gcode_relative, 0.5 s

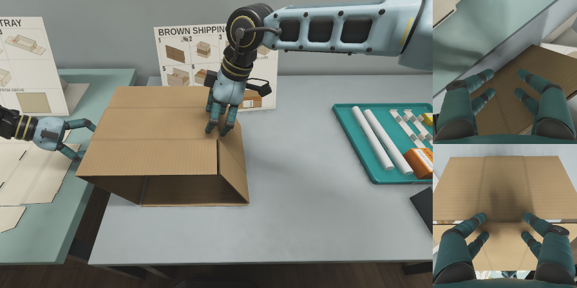R 491 2 187, -1 27 -96, -100 -1 1, 58, tips 19 -38 131, 19 37 131, -19 37 131, -19 -37 131. L 484 339 98, 23 -71 -67, 79 -27 55, 36, tips 19 27 130, 19 -25 130, -19 -25 130, -19 25 130. Base. Head 0 52. Camera 129 2 546, 62 0 -79, 0 -100 0

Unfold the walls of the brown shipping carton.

T1 G91 G1 X-0.4 Y-3.2 Z2.2 A0.0 B0.0 C0.0 S58.8
T2 G91 G1 X0.8 Y0.1 Z8.9 A-15.5 B-28.8 C-15.4 S43.6
T2 M100 (thumb) 0.0 3.0 0.9
T2 M100 (index) 0.0 -5.5 1.2
T2 M100 (middle) 0.0 -4.8 1.2
T2 M100 (ring) 0.0 5.0 1.2
